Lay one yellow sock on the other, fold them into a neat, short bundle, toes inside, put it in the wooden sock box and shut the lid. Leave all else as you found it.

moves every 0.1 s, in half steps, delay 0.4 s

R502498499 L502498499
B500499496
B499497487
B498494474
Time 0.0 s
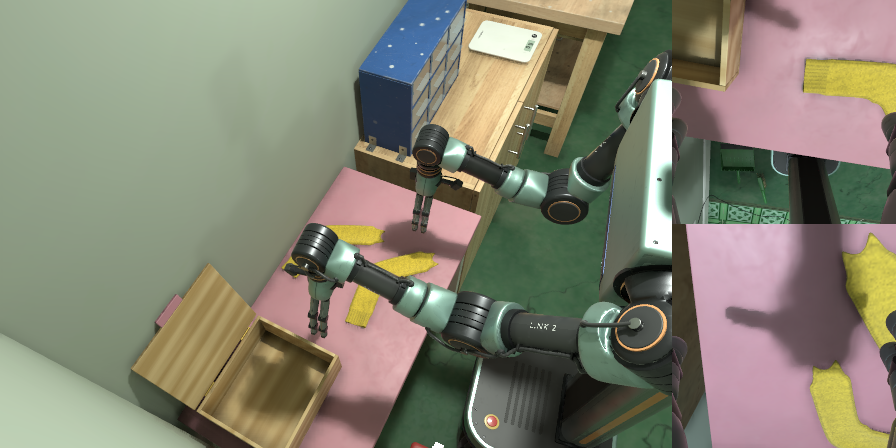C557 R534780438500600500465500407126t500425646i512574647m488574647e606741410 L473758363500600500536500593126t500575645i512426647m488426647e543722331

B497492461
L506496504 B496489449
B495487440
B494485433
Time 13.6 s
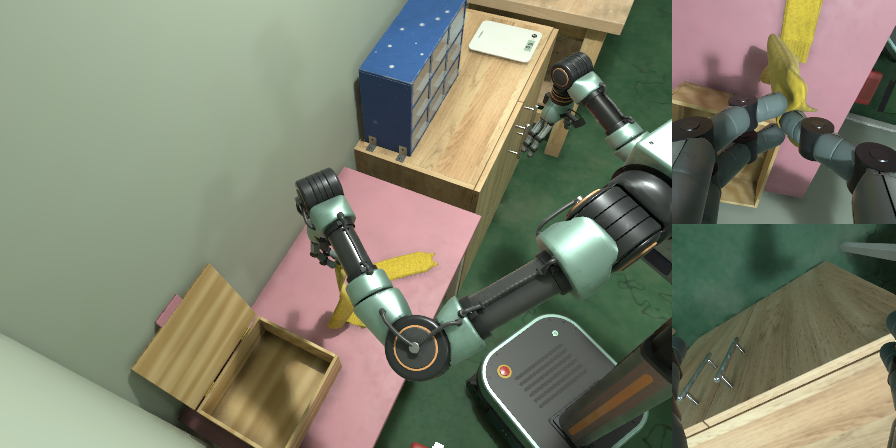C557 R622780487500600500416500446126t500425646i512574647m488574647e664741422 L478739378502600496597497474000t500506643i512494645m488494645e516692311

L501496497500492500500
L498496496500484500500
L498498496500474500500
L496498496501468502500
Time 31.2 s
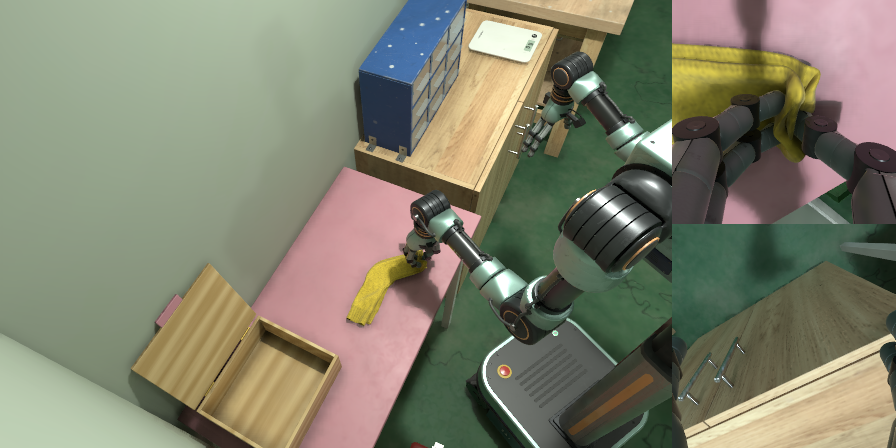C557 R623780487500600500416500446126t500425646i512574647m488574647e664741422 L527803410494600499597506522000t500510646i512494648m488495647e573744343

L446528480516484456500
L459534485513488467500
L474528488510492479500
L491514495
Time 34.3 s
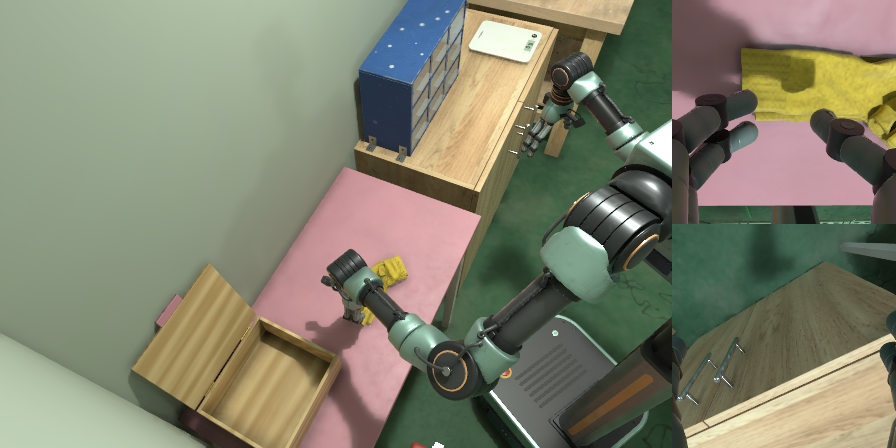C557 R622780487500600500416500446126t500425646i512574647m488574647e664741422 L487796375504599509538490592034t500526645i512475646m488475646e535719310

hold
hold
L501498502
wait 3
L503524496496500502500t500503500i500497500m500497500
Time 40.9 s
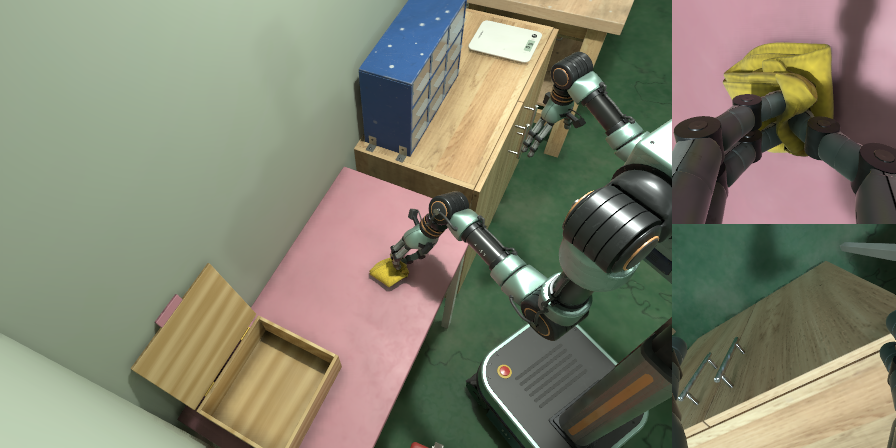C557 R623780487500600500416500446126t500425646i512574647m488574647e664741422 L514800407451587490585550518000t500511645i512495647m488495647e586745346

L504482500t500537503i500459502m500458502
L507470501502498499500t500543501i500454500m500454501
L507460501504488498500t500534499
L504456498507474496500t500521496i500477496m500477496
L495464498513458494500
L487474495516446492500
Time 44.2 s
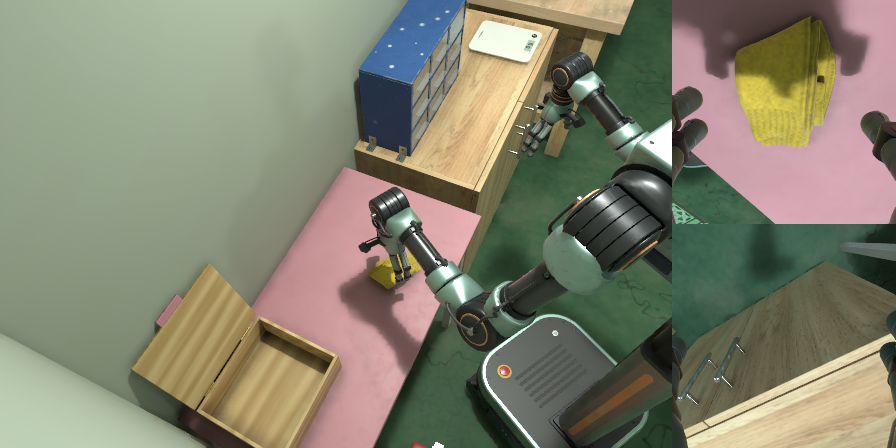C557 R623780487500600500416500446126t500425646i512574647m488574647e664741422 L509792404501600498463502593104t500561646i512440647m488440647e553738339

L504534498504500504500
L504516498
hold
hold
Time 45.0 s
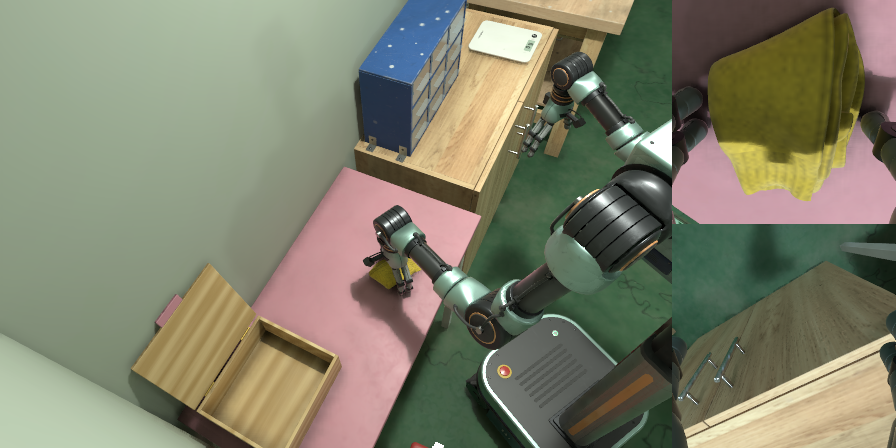C557 R623780487500600500416500446126t500425646i512574647m488574647e664741422 L510808404500600500463500593104t500561646i512440647m488440647e557740341

L501496502
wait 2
L502500499t500496500i500504500m500504500
Lt500488500i500512500m500512500
L502500499i500512500m500512500
Li500512500m500512500
Lt500496500i500512500m500512500
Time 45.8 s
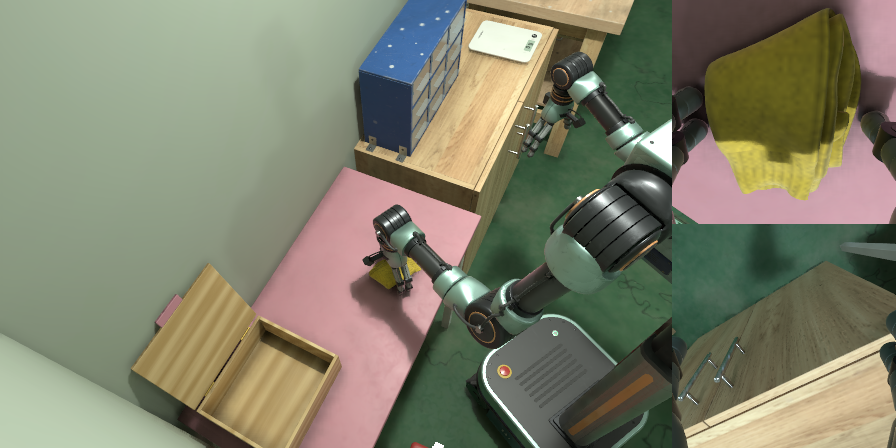C557 R623780487500600500416500446126t500425646i512574647m488574647e664741422 L510808405500600500463500593104t500561646i512440647m488440647e557740341

Lt500496500i500512500m500512500
Lt500494500i500512500m500512500
Lt500492500i500512500m500512500
Lt500491500i500512500m500512500
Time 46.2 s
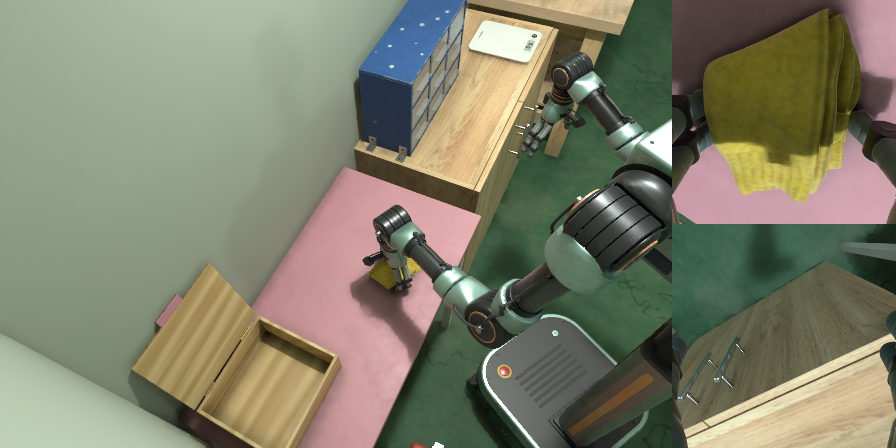C557 R623780487500600500416500446126t500425646i512574647m488574647e664741422 L510808405500600500463500593082t500550646i512451647m488451646e557740341

Lt500491500i500512500m500512500
Lt500488500i500512500m500512500
L502498499t500488500i500511500m500511500
L502478499497500499500t500488500i500505500m500505500
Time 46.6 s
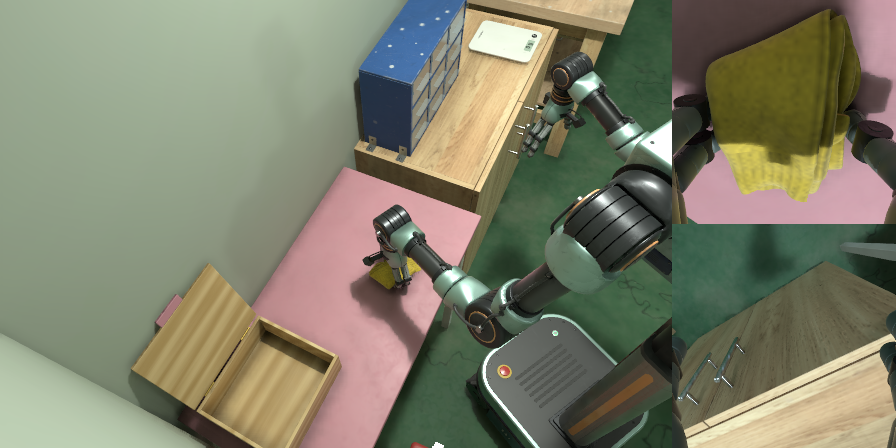C557 R623780487500600500416500446126t500425646i512574647m488574647e664741422 L510808404500600500463500593063t500544646i512464647m488464646e557740341

L499452498493500499500t500488500i500505500m500505500
L496422496487500506500t500496499i500504499m500504499
L493402490481500516500t500493498i500509498m500509498
L491400487478500527500t500491496i500512497m500511497
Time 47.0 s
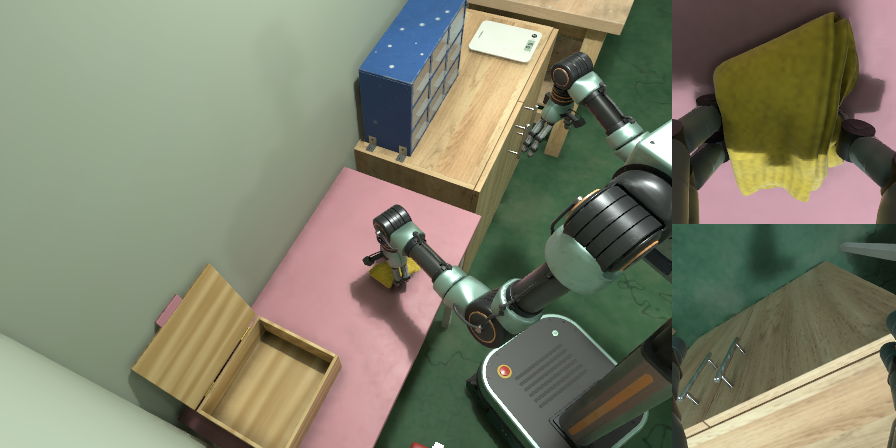C557 R623780487500600500416500446126t500425646i512574647m488574647e664741422 L510808405500600500463500593042t500534646i512475647m488475647e557740341

L490412485476502532500
L494444487483500524500m500506499
Lt500498500i500502500m500503500
Lt500500501i500500501m500501501
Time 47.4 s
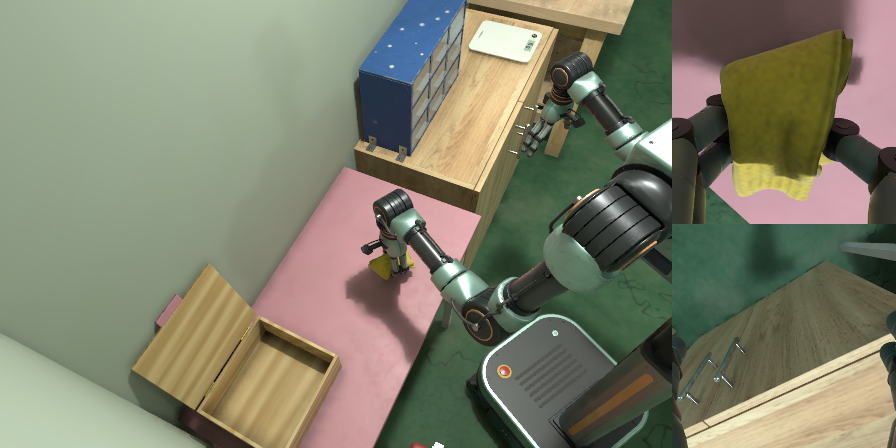C557 R622780487500600500416500446126t500425646i512574647m488574647e664741422 L509794403495599491463506593023t500523645i512482646m488483646e556740342

Lt500501501i500499501m500500501
Lt500501501
hold
hold
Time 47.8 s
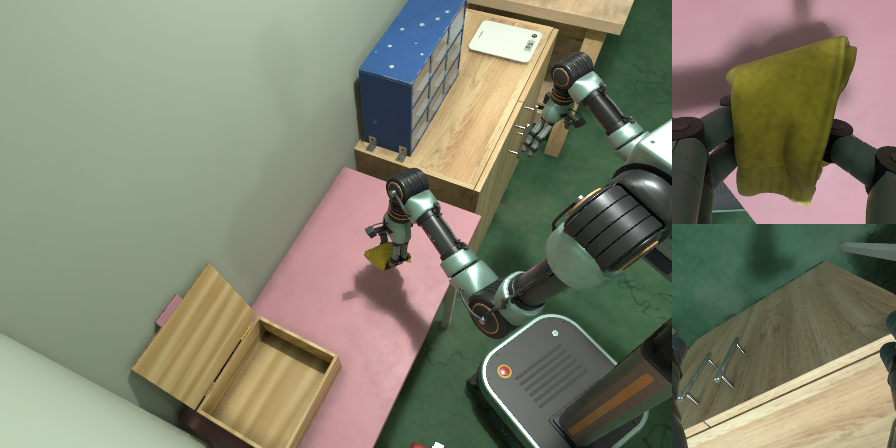C557 R623780487500600500416500446126t500425646i512574647m488574647e664741422 L507782401479596480461510592010t500517643i512490645m488489645e560741346

Lt500501500m500500501
hold
Li500499501
Lm500500499
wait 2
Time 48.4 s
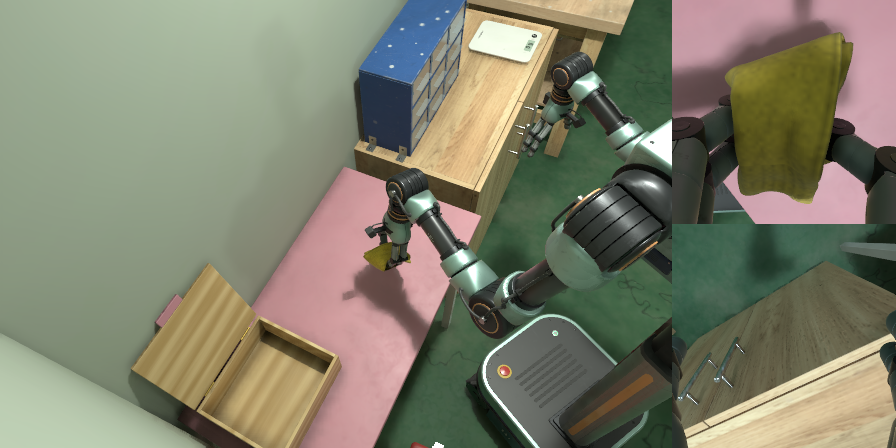C557 R623780487500600500416500446126t500425646i512574647m488574647e664741422 L507782401479596480461511592015t500520645i512489646m488488647e560741346

L488492484499506498500
L468482462498514496500
L447474439500520496500
L432470422499526494500
L424466410498530492500
L422466409498532492500t500500501
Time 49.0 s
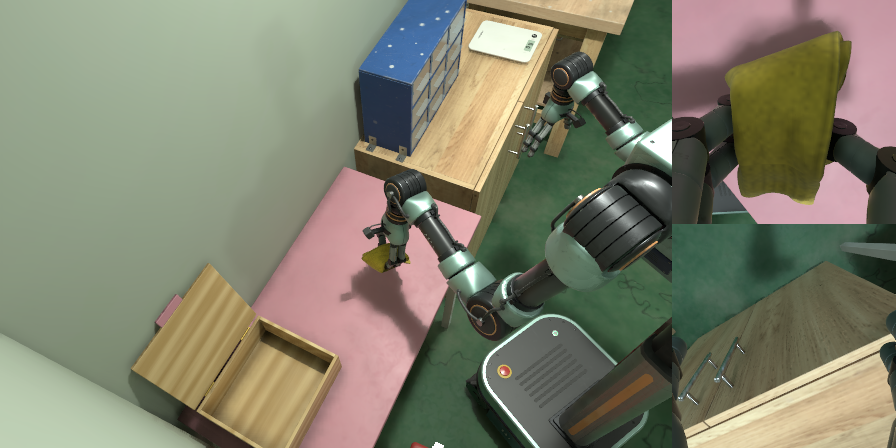C557 R623780487500600500416500446126t500425646i512574647m488574647e664741422 L506781400479596480463511592016t500521645i512487647m488488646e558741345

L418470407497532490500
L420476406498532487500
L420484406498532487500
L417490405497532486500
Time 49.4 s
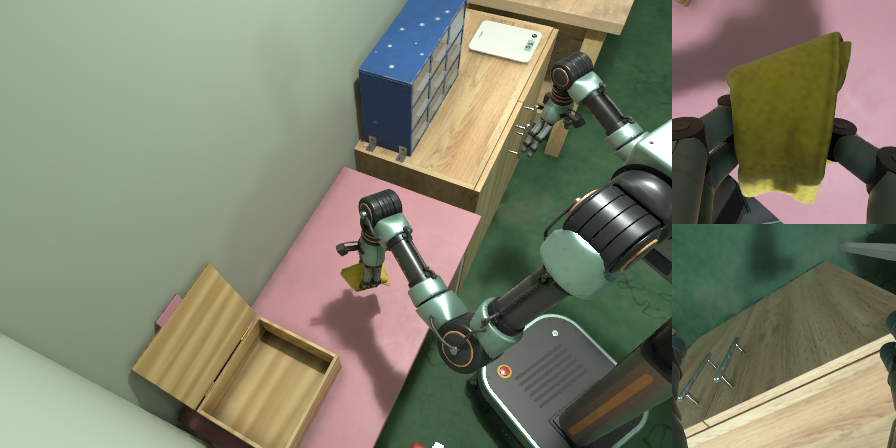C557 R622780486500600500416500446126t500425646i512574647m488574647e664741422 L490775382480597483484514598016t500521645i512487647m488487646e542730326

L418496407498532483500i500501500
L415498406499534485500
L418500407500532487500
L418500407501532488500
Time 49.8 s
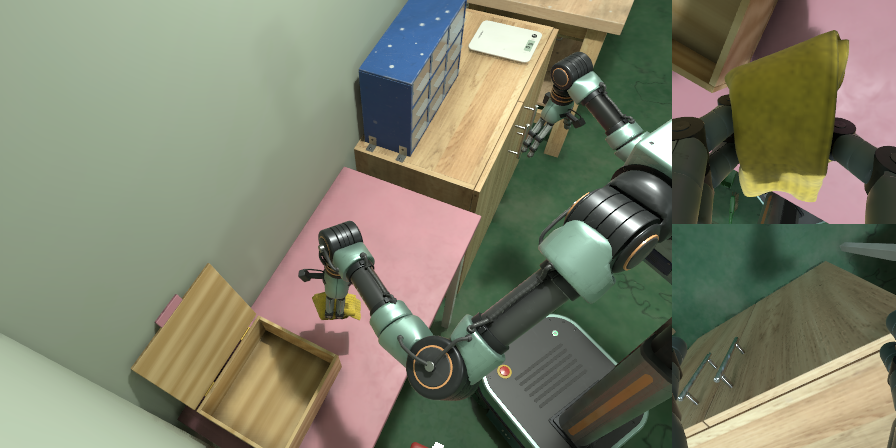C557 R622780487500600500416500446126t500425646i512574647m488574647e664741422 L472771363485598485509516598017t500521646i512487647m488487646e525705307

L431516418504528494500
L448538436504524498500
L466568454504516504500
L484594477507510510500
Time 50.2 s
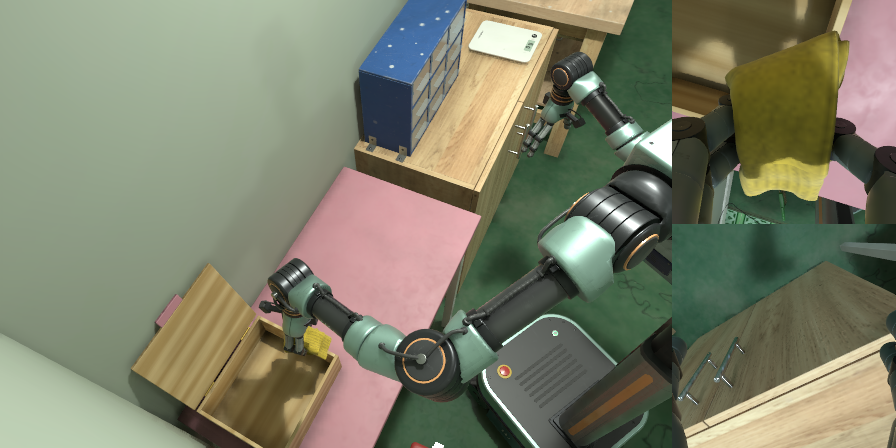C557 R622780487500600500416500446126t500425646i512574647m488574647e664741422 L453772343493599487533514593016t500521646i512488647m488487646e520694305

L497604490507504514500
L504602498507502514500
L505582502505502511500
L505560502504500507500
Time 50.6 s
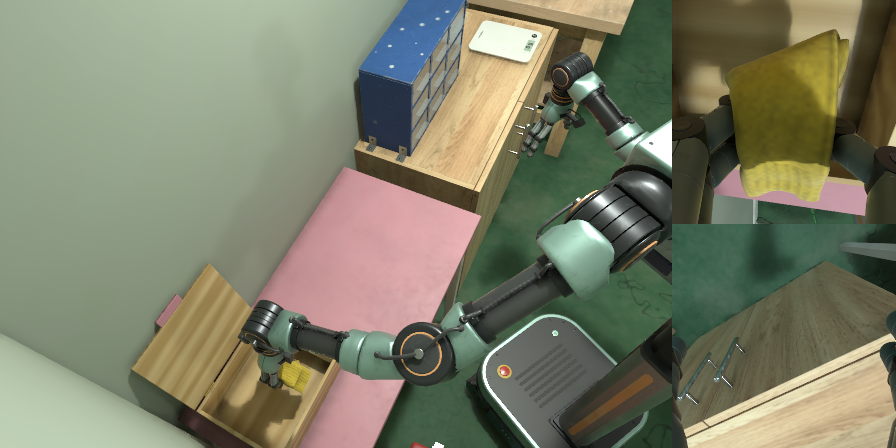C557 R622780487500600500416500446126t500425646i512574647m488574647e664741422 L443780331494599492546510588016t500521646i512488647m488488646e520701312

L504532503503500505500
hold
L504500500499500503500
hold
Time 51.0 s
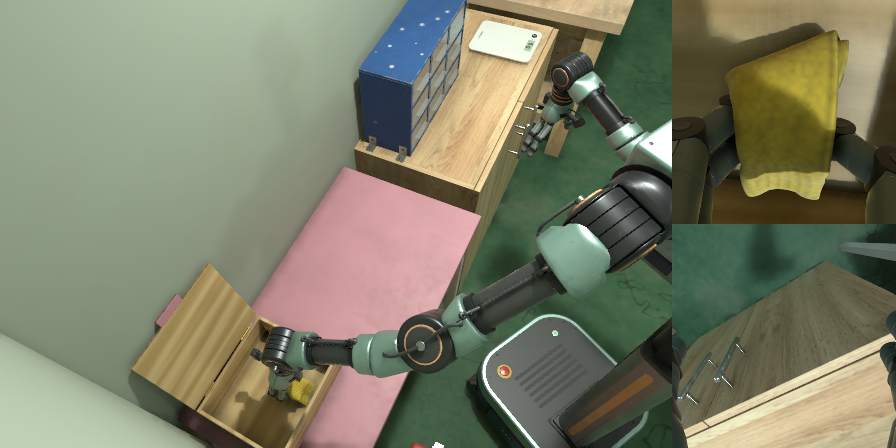C557 R622780487500600500416500446126t500425646i512574647m488574647e664741422 L442801330486599498547509588016t500521646i512488647m488488646e522710321

hold
hold
hold
Lt500501500i500498500m500498501
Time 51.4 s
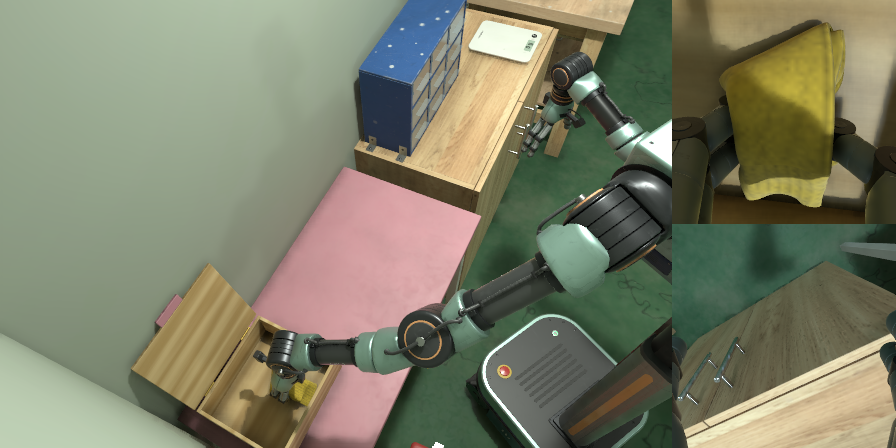C557 R623780487500600500416500446126t500425646i512574647m488574647e664741422 L442805330483599499547509588016t500521646i512488647m488488646e523712324

Lt500516504i500481504m500481505
Lt500535504i500460504m500457505
Lt500548500i500451502m500452502
Lt500545496i500458497m500461497
Lt500538490i500473494m500474494
Lt500522491i500486496m500485496
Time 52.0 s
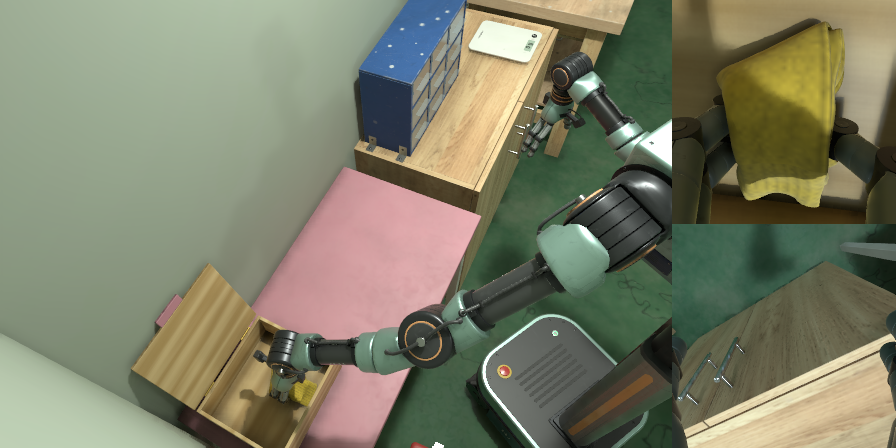C557 R622780487500600500416500446126t500425646i512574647m488574647e664741422 L442805330483599498547510588022t500523647i512484648m488484647e523712323

L502498499t500516492m500492498
Lt500506497
L504494498t500494504
Lt500489506
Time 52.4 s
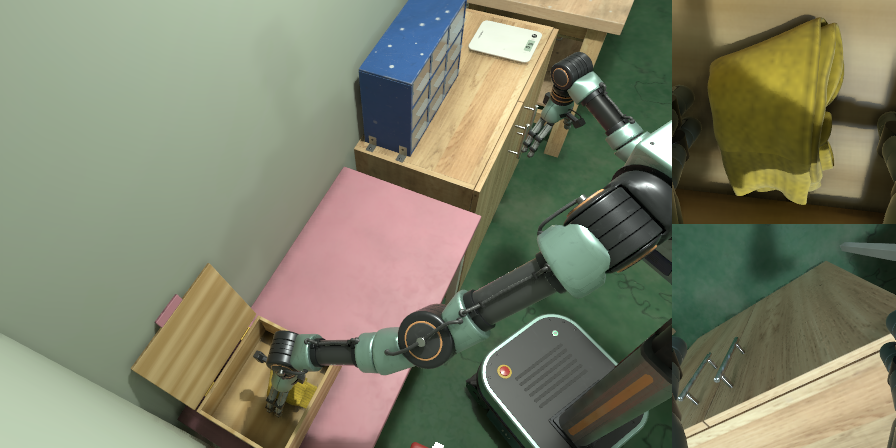C557 R622780487500600500416500446126t500425646i512574647m488574647e664741422 L442805330483599499547509588121t500573646i512433649m488435649e523712323

Lt500490505
L503496501
Lt500496501
L504494498
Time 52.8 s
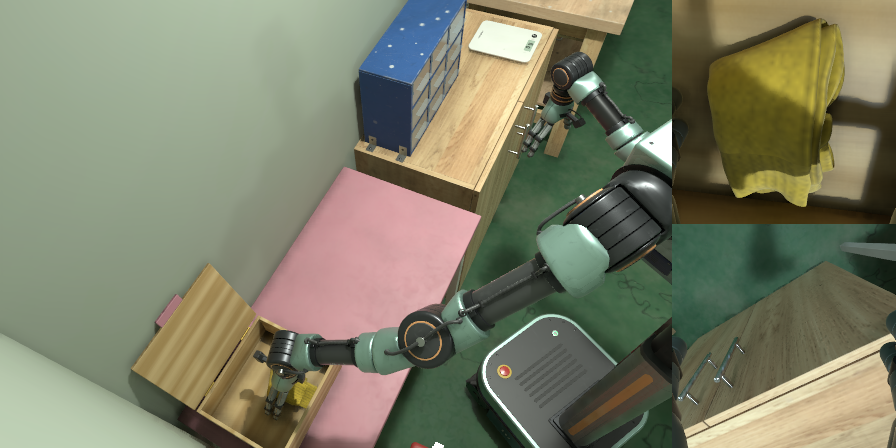C557 R622780487500600500416500446126t500425646i512574647m488574647e664741422 L442805330483599499547509588126t500585640i512427647m488427647e523712323

Lt500497501
L502494499
L503494501t500500501
L503492501t500501500
L504492498
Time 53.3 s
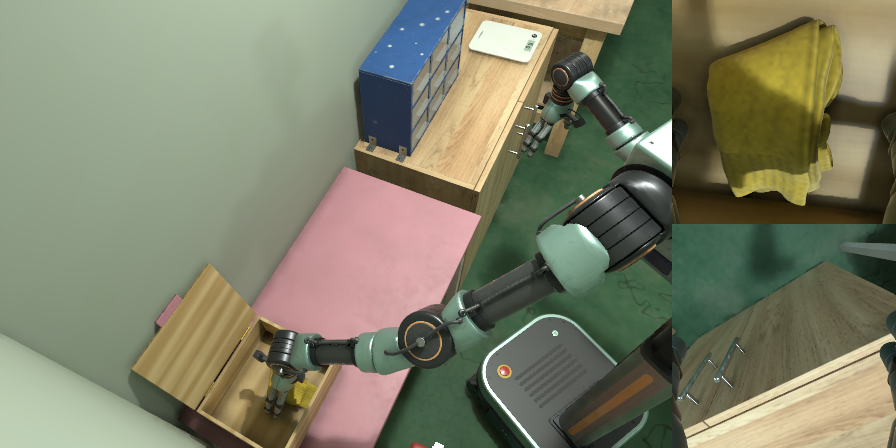C557 R622780487500600500416500446126t500425646i512574647m488574647e664741422 L442805330483599499547509588126t500574645i512427647m488427647e523712323

L504492498
L504492500
L504490500
L504488500
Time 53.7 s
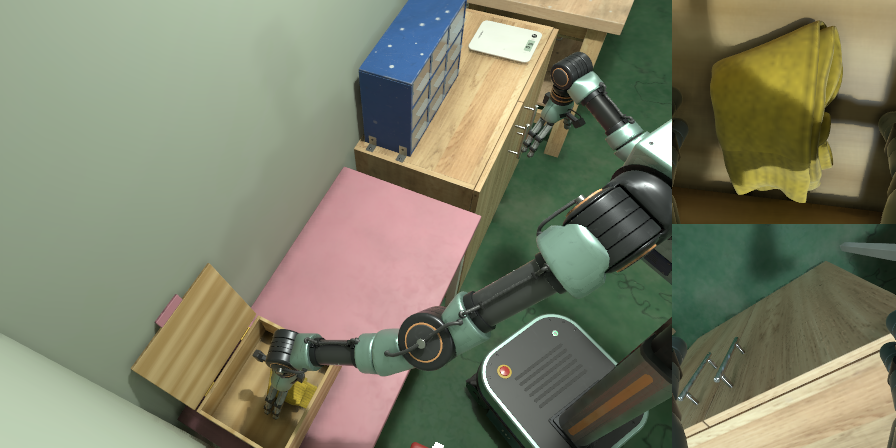C557 R622780487500600500416500446126t500425646i512574647m488574647e664741422 L442805330483599498547509588126t500573646i512427647m488427647e523712322

L502482499
L502470499499500498500
L502452499498500496500
L502430499499500494500
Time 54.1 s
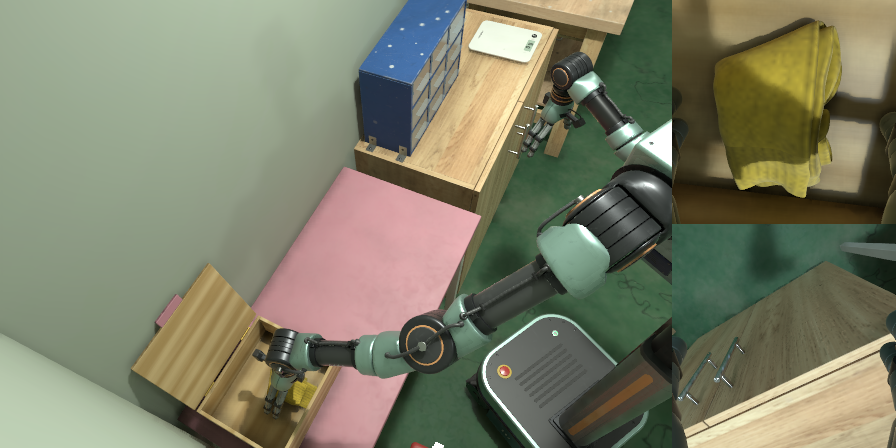C557 R622780487500600500416500446126t500425646i512574647m488574647e664741422 L442803330483599498547509588126t500574646i512427647m488427647e523711320

L498408501499500494500
L493392504498500492500
L489384505498498492500
L479376508500496491500
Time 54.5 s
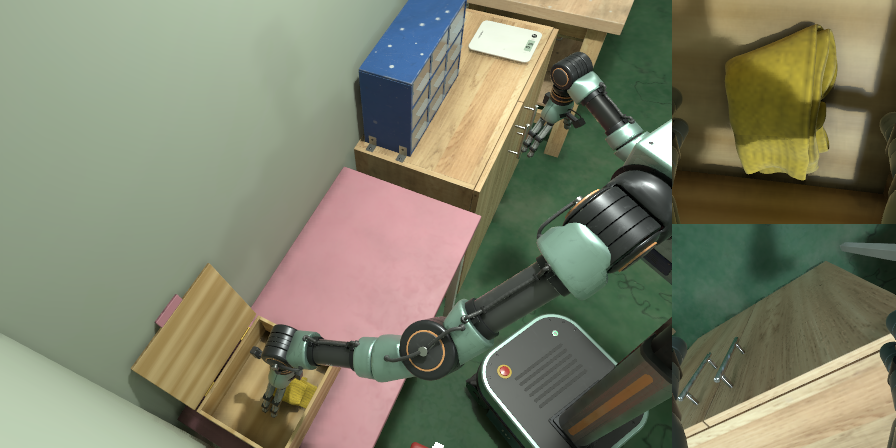C557 R622780487500600500416500446126t500425646i512574647m488574647e664741422 L442798330484599498547510588126t500574646i512427647m488427647e523709316

L476378510502496490500
L471384510505496493500
L467388510507496496500
L463392511507494501500
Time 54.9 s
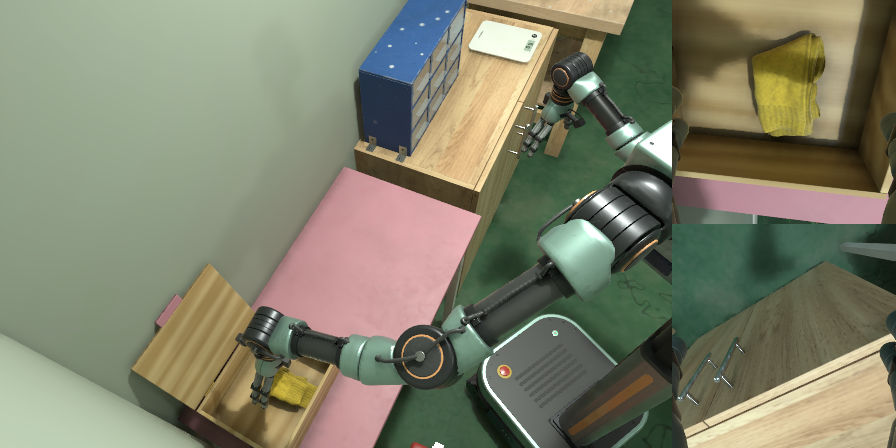C557 R622780486500600500416500446126t500425646i512574647m488574647e664741422 L440777331489599496547508588126t500574646i512427647m488427647e519697309

L457400517511492508500
L444412521518490518500
L432426525522490527500
L426448526527490536500
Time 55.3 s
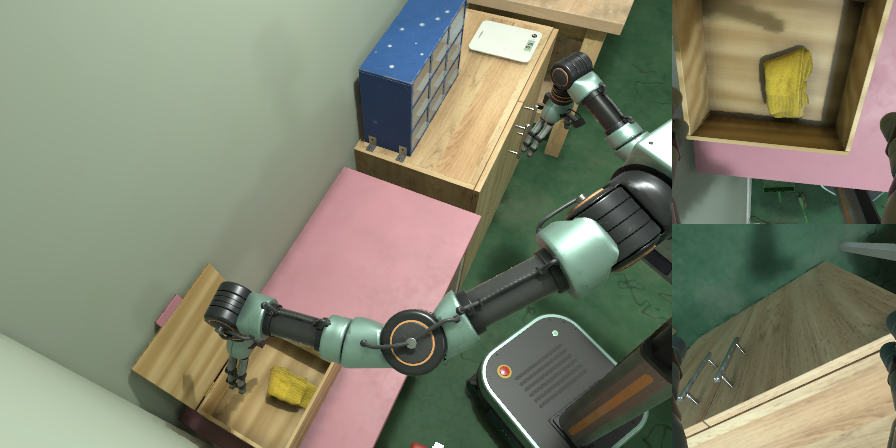C557 R622780487500600500416500446126t500425646i512574647m488574647e664741422 L433752333494600499544503590126t500574646i512427647m488427647e514689315

L429466524527490540500
L444480517522490536500
L461486512519494529500
L481492507
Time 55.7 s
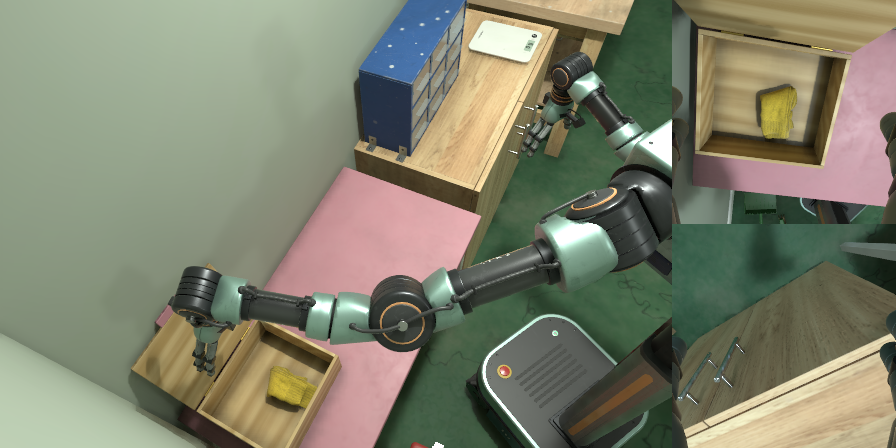C557 R622780487500600500416500446126t500425646i512574647m488574647e664741422 L420733338483598511538496592126t500574646i512427647m488427647e509683324

hold
L504496503501500502500
hold
hold
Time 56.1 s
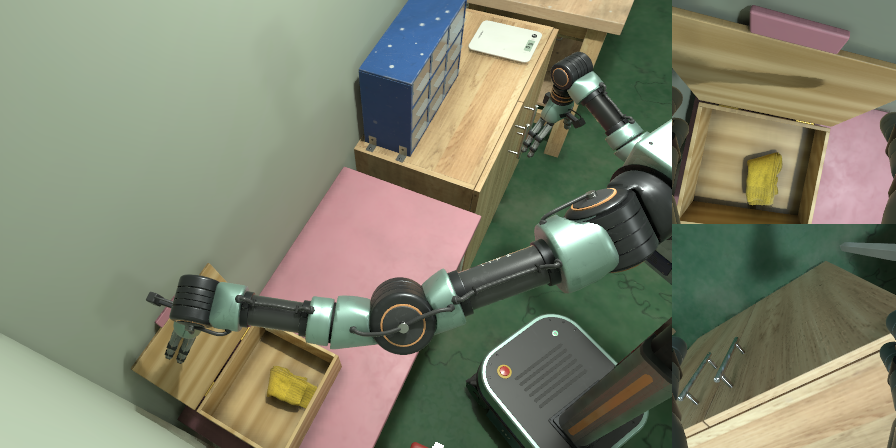C557 R622780486500600500416500446126t500425646i512574647m488574647e664741422 L407728343459588525534489593126t500574646i512427647m488427647e510683321

hold
hold
L508498498
hold
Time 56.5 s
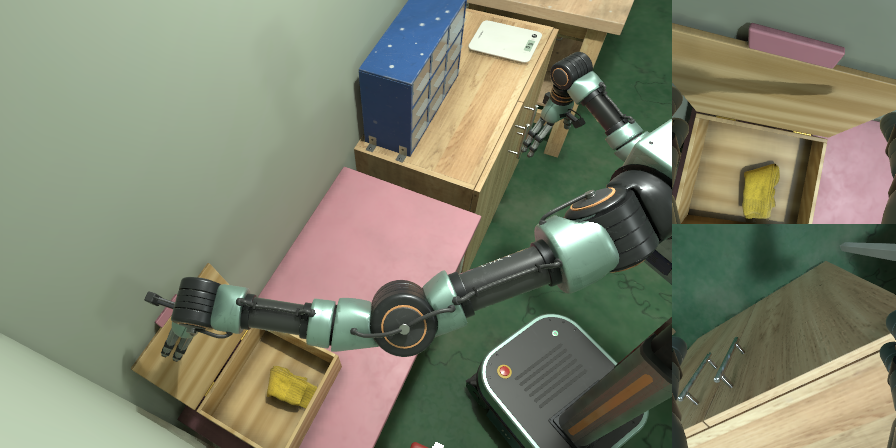C557 R622780487500600500416500446126t500425646i512574647m488574647e664741422 L405728343457586526534489593126t500574646i512427647m488427647e510683321

hold
hold
L505496502
L507496510 B500501502
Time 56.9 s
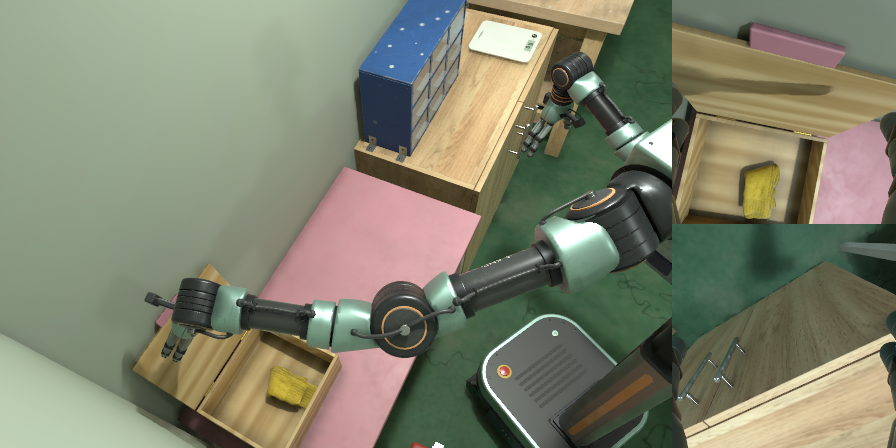C557 R622780487500600500416500446126t500425646i512574647m488574647e664741422 L406728343457586526534489593126t500574646i512427647m488427647e510683320

L509496522500502500500 B500502505
L510498533500504500500 B500504509
L509498545501506502500 B501505513
L511498555501506502500 B501506516
L512500565500506500500 B501506518
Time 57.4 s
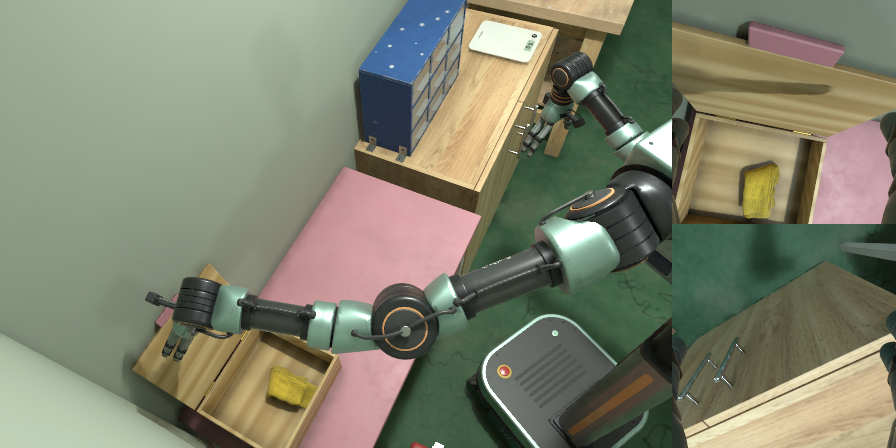C557 R622780487500600500416500446126t500425646i512574647m488574647e664741422 L406728343457586526534489593126t500574646i512427647m488427647e510683319

L513498572500508500500 B500507520
L516494577500510500500 B500508522
L518494576500510500500 B501509522
L516496577500508500500 B501509522
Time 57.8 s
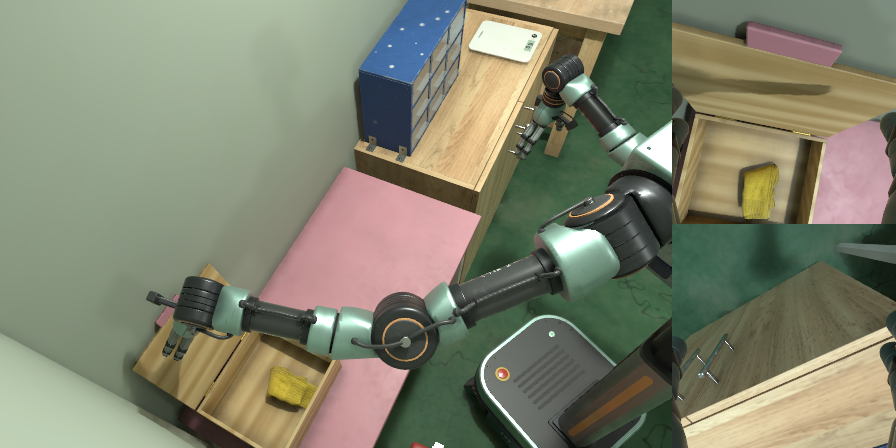C557 R616780485500600500418500443126t500425646i512574647m488574647e660741421 L406728344456586526534489593126t500574646i512427647m488427647e510686316

L514500578500508500500 B501508522
L512498574500508500500 B500507520
L515494566500508500500 B500507519
L513494558501506502500 B500506516
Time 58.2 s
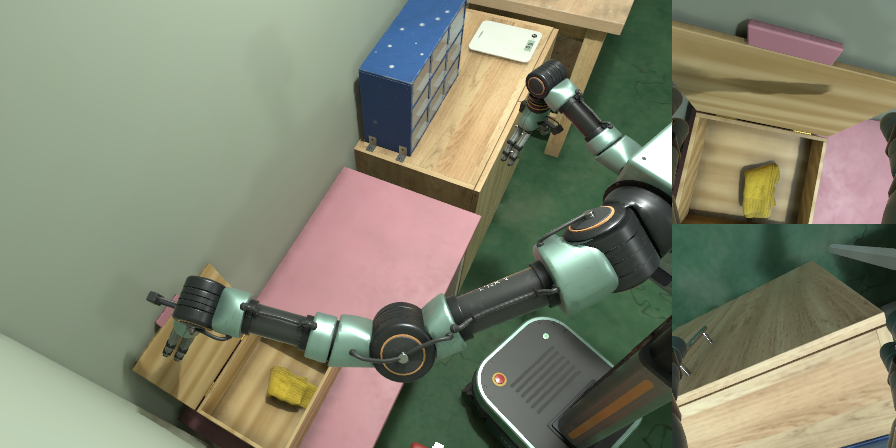C557 R607780482500600500421500438126t500425646i512574647m488574647e653741421 L406728343457586526534489593126t500574646i512427647m488427647e509690313

L511496546501504502500 B501505513
L508498534500504500500 B501504510
L507496523 B500503506
hold
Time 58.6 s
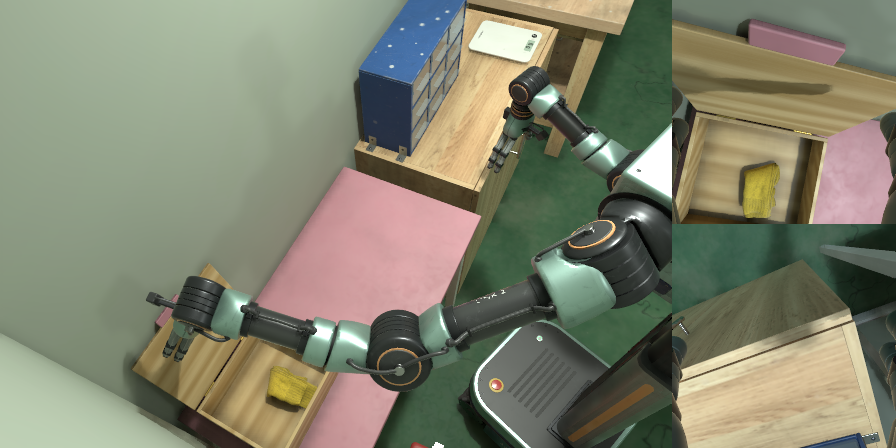C557 R596780477500600500425500434126t500425646i512574647m488574647e647741419 L406728343457586526534489593126t500574646i512427647m488427647e508693311

hold
hold
L496498506500500504500t500492500i500508500m500508500
L486504512502500508500t500488500i500512500m500512500
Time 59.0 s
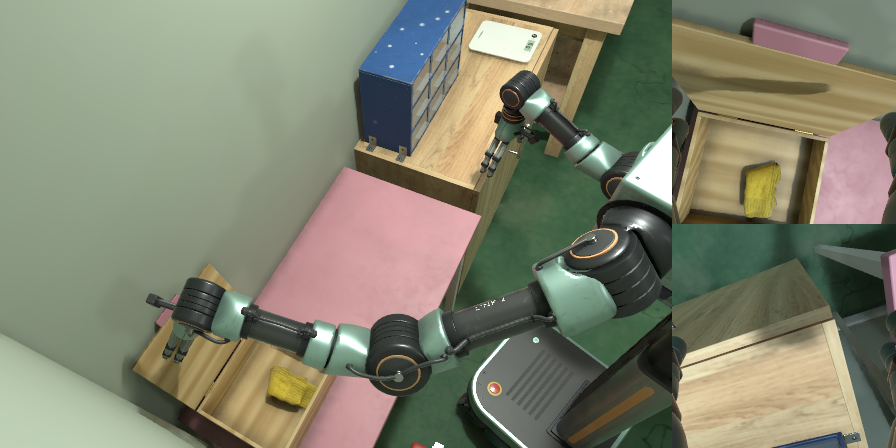C557 R590780474500600500428500431126t500425646i512574647m488574647e643741418 L406728343457586526534489594126t500574646i512427647m488427647e508694310

L481506516504500512500t500489500m500511500
L478506515504500513500t500492499i500510499m500510499
L478504515504502516500t500494500i500509500m500509500
L478502515503502514500t500494500i500504500m500504500
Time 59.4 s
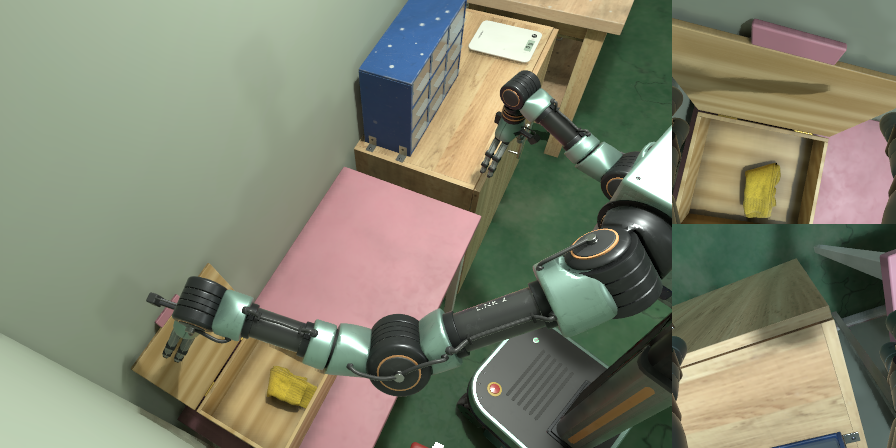C557 R590780474500600500428500431126t500425646i512574647m488574647e643741418 L406728343456586526534490594126t500572646i512429647m488429647e508694311

L484504512504500512500i500500499m500500499
L487502511503500510500t500499501i500505500m500505500
L491502509502500508500t500501500i500503500m500502500
L495498507501500506500t500499499i500501500
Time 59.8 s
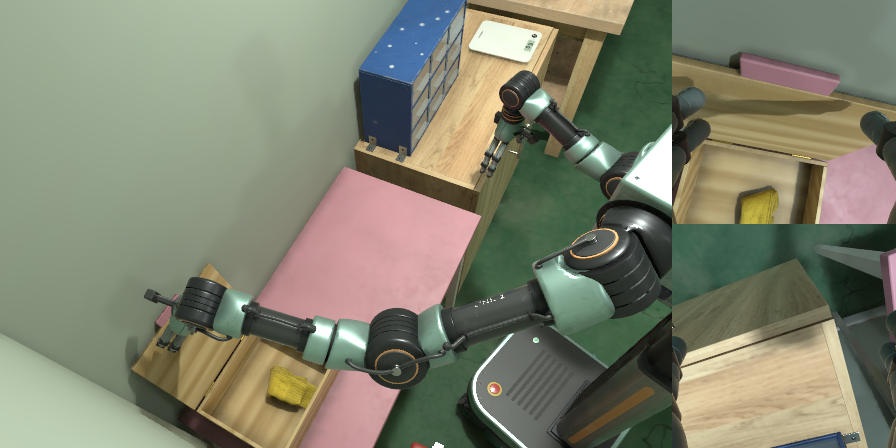C557 R590780474500600500428500431126t500425646i512574647m488574647e643741418 L400730347448581528536490593099t500560646i512443647m488443647e508696313

L497496504t500490500i500507500m500508500
Lt500482500i500514500m500514500
Lt500482500
Lt500503500i500495500m500494500
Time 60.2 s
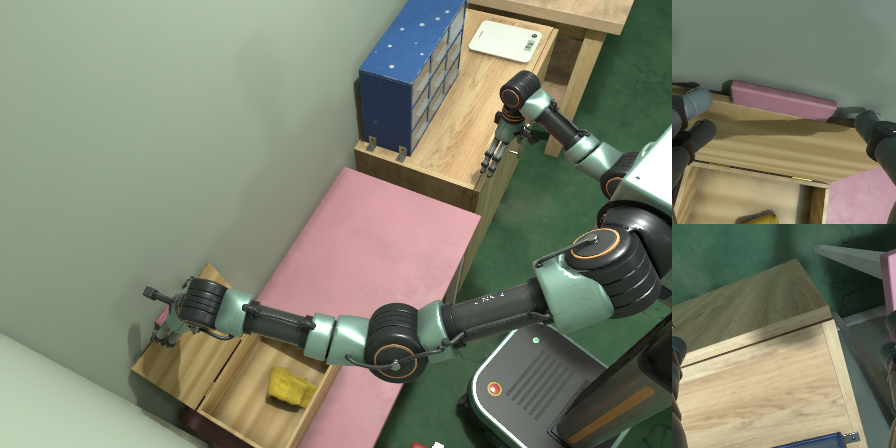C557 R590780474500600500428500431126t500425646i512574647m488574647e643741418 L397731349443577530536491593093t500557646i512446646m488446646e508696315

Lt500511499i500489500
Lt500515500i500488500
Lt500513499i500495500
L504496507t500510499i500499500
